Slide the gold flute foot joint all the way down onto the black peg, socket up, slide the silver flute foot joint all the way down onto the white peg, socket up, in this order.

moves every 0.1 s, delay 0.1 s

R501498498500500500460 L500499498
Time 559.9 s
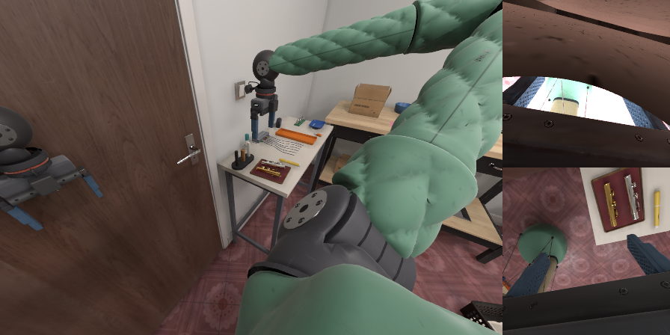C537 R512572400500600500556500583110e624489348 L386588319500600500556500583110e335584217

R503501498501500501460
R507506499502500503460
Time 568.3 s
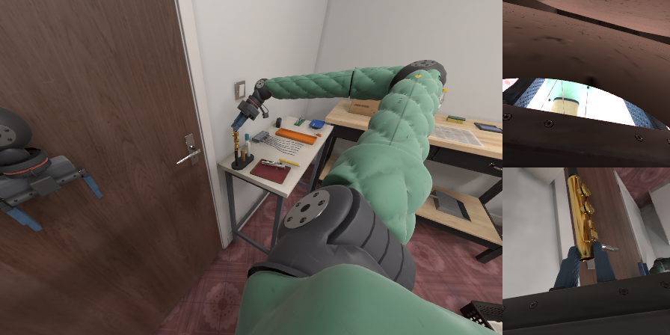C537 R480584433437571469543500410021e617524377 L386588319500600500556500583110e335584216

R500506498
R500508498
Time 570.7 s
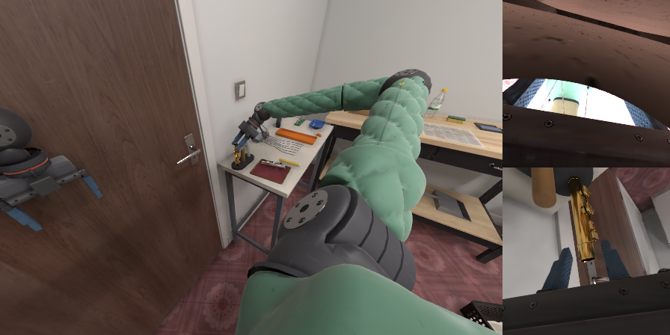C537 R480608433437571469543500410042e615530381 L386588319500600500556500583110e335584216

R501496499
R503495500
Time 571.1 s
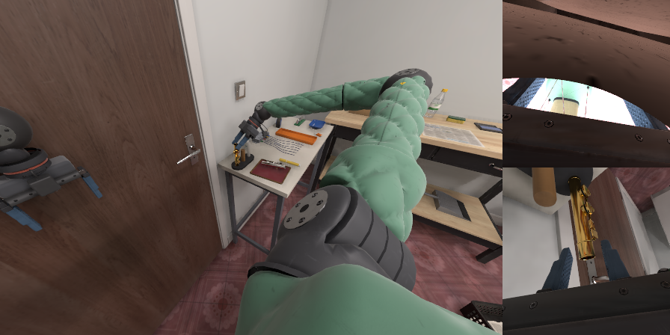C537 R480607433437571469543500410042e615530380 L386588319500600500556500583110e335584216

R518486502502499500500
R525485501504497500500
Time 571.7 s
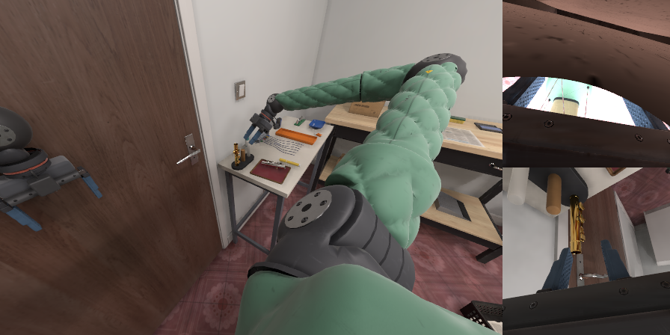C537 R498600434440575472555512417042e622521371 L386588319500600500556500583110e335584216

R548499491529472500500
R547502490532469500500
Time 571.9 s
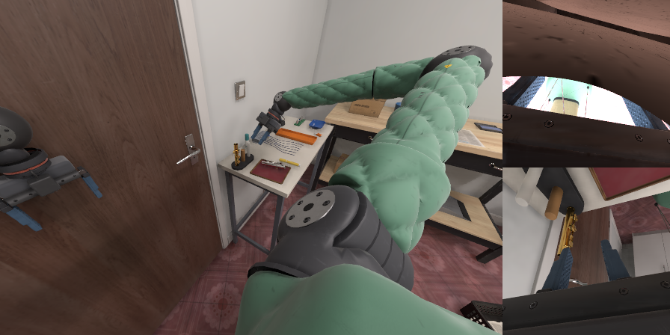C537 R508600433445580476569527433042e626517365 L386588319500600500556500583110e335584216

R548505490534466500500
R546507489534466500500
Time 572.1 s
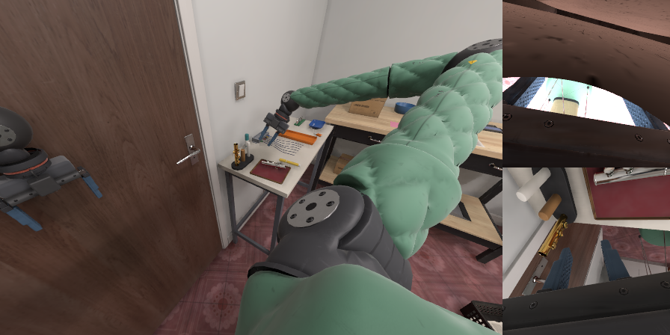C537 R519601431450585484582541460042e631514357 L386588319500600500556500583110e335584216

R544509488534467500500
R544511487534467500500
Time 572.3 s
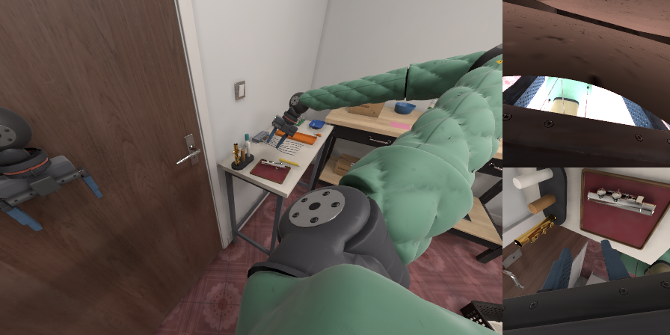C537 R528603429453588494588547493042e637513348 L385588319500600500556500583110e334584216

R543514487535466499500
R540516488534467499500
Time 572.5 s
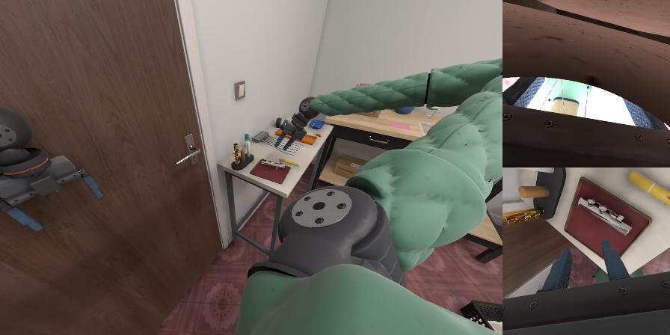C537 R538606426453588505585544527042e644514338 L385588319500600500556500583110e334584216

R535517489533468500500
R530519490531469500500
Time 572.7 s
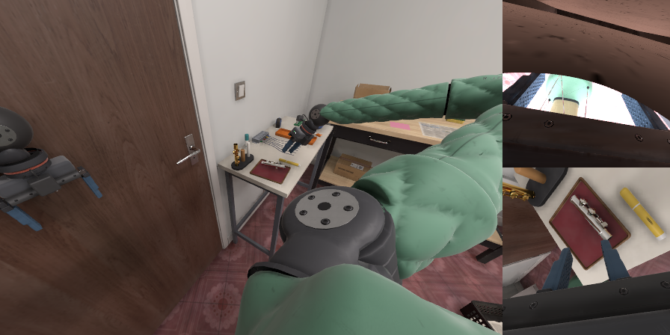C537 R546610424451586515575533557042e650518328 L385588319500600500556500583110e334585217

R521518492526474500500
R513518495522479500500
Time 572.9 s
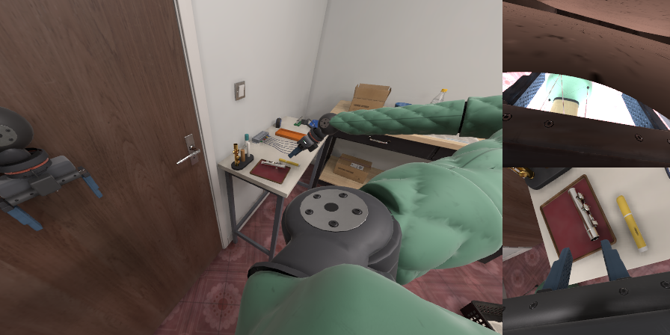C537 R551614422446581522560519578042e655527318 L385588320500600500556500583110e334585217

R506514497516485500500
R502508499510491500500
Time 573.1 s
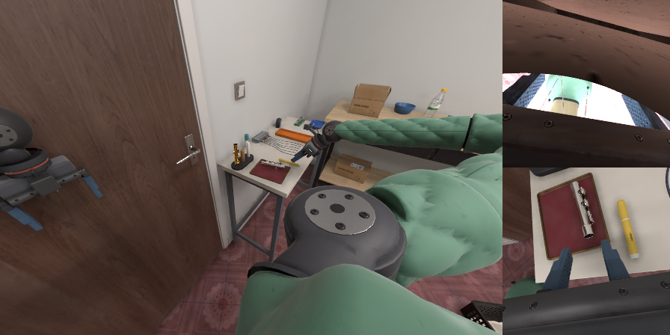C537 R553618422442577526549506587042e659536313 L385588320500600500556500583110e334585217

R500504499505495499500
R500501499502498499500
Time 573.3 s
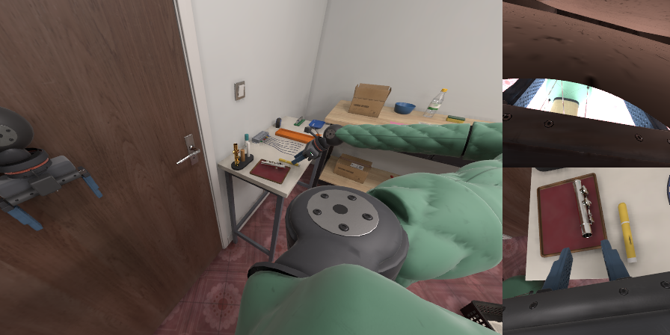C537 R553620422441576528543501590042e660540311 L385588320500600500556500583110e334585217

hold
hold
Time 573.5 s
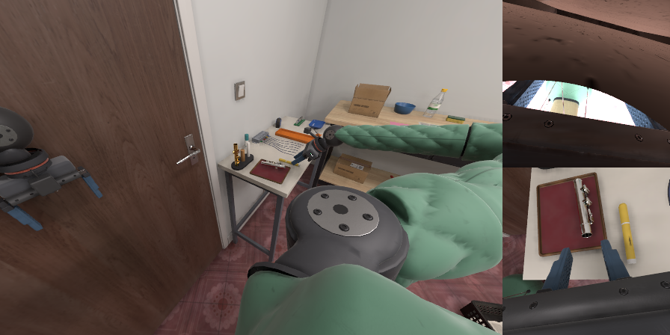C537 R553621422441576528542500591042e660541311 L385588320500600500556500583110e334585217

hold
R495505501
R489512504
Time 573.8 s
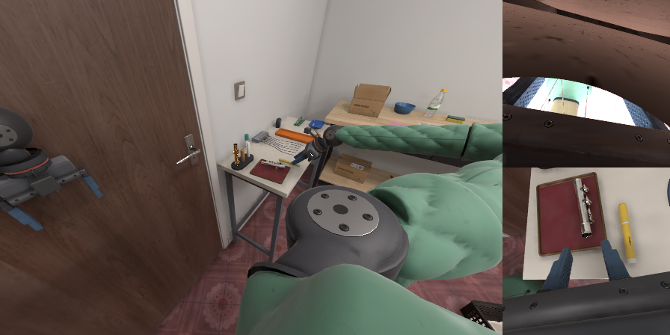C537 R553620422441576528543500590042e660541311 L385588320500600500556500583110e334585217

R484518507
R481521508
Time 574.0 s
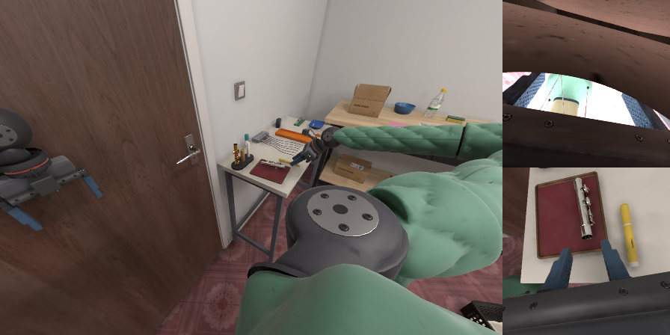C537 R551623423441576528543500590042e659541315 L385588320500600500556500583110e334585217

R482521507
R484518505
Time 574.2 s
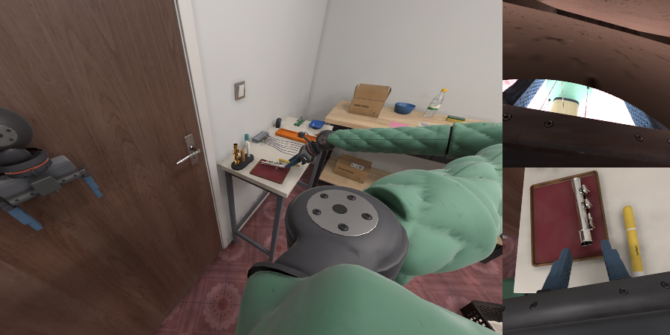C537 R547628425441576528543500590042e657541320 L385588320500600500556500583110e334585217

R489513503
R493508502
